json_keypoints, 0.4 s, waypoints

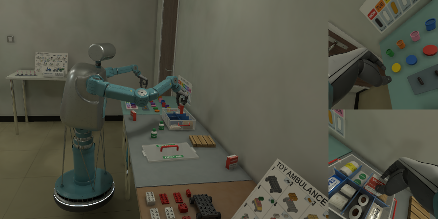R 713 -128 948, -2 21 -98, 100 5 -1, 11, tips 15 29 125, 16 66 126, 6 43 67. L 544 656 891, 1 0 -100, -98 -21 0, 12, tips 15 -28 124, 15 -66 126, 6 -43 74. Base. Camera 162 -1910 1482, 22 93 -30, 98 -21 7
{"right": {"points": [714.8, -153.1, 1065.2, 697.2, -129.2, 947.9, 728.0, -127.6, 947.6], "thumb": [15.0, 28.6, 124.5], "index": [15.5, 65.6, 125.8], "middle": [6.5, 43.4, 67.1]}, "left": {"points": [543.5, 656.6, 1011.4, 528.3, 653.0, 891.3, 559.8, 659.7, 891.5], "thumb": [15.0, -27.6, 124.4], "index": [15.0, -66.3, 125.8], "middle": [6.2, -43.2, 74.1]}, "base": [0.0, 0.0, 0.000]}

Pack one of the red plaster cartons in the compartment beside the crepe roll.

{"right": {"points": [728.2, -147.5, 1057.1, 718.4, -122.7, 939.7, 738.4, -122.7, 939.8], "thumb": [15.9, 34.4, 123.5], "index": [16.1, 60.1, 124.7], "middle": [6.4, 43.4, 67.0]}, "left": {"points": [543.2, 656.4, 1011.7, 528.2, 652.7, 891.6, 559.5, 659.4, 891.8], "thumb": [14.8, -27.5, 124.5], "index": [14.8, -66.0, 125.7], "middle": [6.1, -43.2, 74.2]}, "base": [0.1, -0.2, 0.000]}
